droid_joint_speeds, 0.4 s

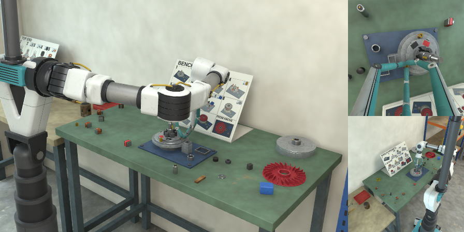R joints 68 85 -65 94 -80 92 144, 429 -439 66, -7 21 -97, 71 70 10, 5, tips 0 -7 198, 8 1 199, -10 7 198. Torso joints 319. Base. Camera -922 -1222 791, 79 49 -38, 53 -85 1

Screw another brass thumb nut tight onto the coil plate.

[0.00, 0.00, 0.00, 0.00, 0.00, 0.00, 0.00, 0.97, -0.003, -0.024, 0.008, 0.052, -0.001, 0.017, -0.031, 0.034, 0.015, 0.000, 0.000, 0.000, 0.000]
